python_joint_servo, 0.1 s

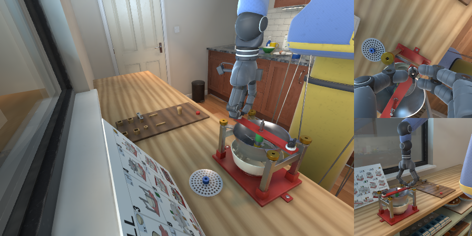R joints 103 24 -121 121 -62 -2 -15, 598 -58 176, 0 0 -100, -95 -32 0, 17, tips 0 -21 158, 15 19 160, -15 19 160. Torso joints 911. Base. Camera 1030 261 455, -44 -75 -49, -84 54 -6
arm.servo_j([1.800, 0.414, -2.111, 2.111, -1.085, -0.042, -0.266])
arm.gripper.move(0.017)
arm.move_thumb(0.000, -0.021, 0.158)
arm.move_index(0.015, 0.019, 0.160)
arm.move_middle(-0.015, 0.019, 0.160)
torso.move(0.911)
base.move(0.000, 0.000, 0.000)

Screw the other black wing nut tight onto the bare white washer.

arm.servo_j([1.797, 0.414, -2.113, 2.109, -1.083, -0.043, -0.281])
arm.gripper.move(0.010)
arm.move_thumb(0.000, -0.018, 0.158)
arm.move_index(0.015, 0.014, 0.160)
arm.move_middle(-0.015, 0.014, 0.160)
